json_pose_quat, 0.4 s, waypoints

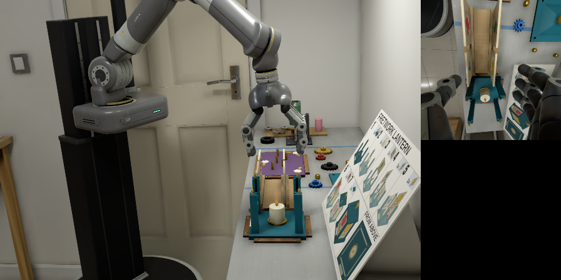R 701 46 173, 9 5 -99, 82 56 10, 107, tips 0 -71 176, 30 60 178, 0 60 178, -30 60 178. Base. Camera 1419 -973 568, -66 70 -28, 74 67 -7
{"arm": {"position": [0.701, 0.046, 0.173], "rotation": [0.028, 0.467, 0.883, 0.044], "gripper": 0.107, "thumb": [0.000, -0.071, 0.176], "index": [0.030, 0.060, 0.178], "middle": [0.000, 0.060, 0.178], "ring": [-0.030, 0.060, 0.178]}, "base": [0.000, 0.000, 0.000]}

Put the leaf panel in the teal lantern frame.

{"arm": {"position": [0.658, 0.119, 0.171], "rotation": [0.030, 0.468, 0.881, 0.059], "gripper": 0.076, "thumb": [0.000, -0.055, 0.176], "index": [0.030, 0.041, 0.178], "middle": [0.000, 0.041, 0.178], "ring": [-0.030, 0.040, 0.178]}}
